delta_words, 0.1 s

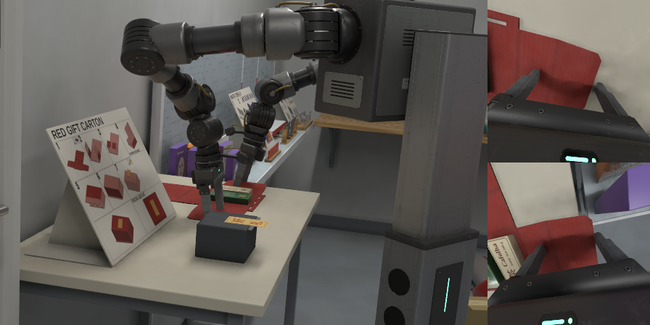R 27 491 2176, -22 97 -4, 21 9 97, 95. L -40 490 1796, 18 98 1, -21 5 -98, 106. Base. Camera 506, 1 20 98, 100 -7 0

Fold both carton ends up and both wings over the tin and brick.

R left 1 up 1 near 7 tipaway 0 close 1 L right 2 up 1 away 9 tipaway 1 close 1 B500500500
